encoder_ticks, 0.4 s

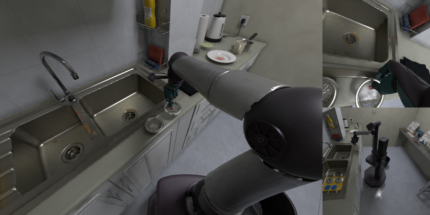R joints -4 6 13 99 -2 59 0, 446 127 888, -34 -12 -93, 89 28 -37, 0, tips 13 39 125, 19 49 122, 4 51 122, -10 40 66, -21 39 59. Torso joints 451. Base. Head 2 48. Camera 20 157 1335, 67 2 -74, 4 -100 0
1999,2119,2196,3173,2026,2724,2044,0,13,39,125,19,49,122,4,51,122,-10,40,66,-21,39,59,451,0,0,2048,2071,2595

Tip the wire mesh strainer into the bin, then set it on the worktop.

1998,2126,2196,3195,2024,2694,2047,0,19,56,119,19,40,117,4,47,120,-10,40,66,-21,39,59,451,0,0,2048,2071,2595
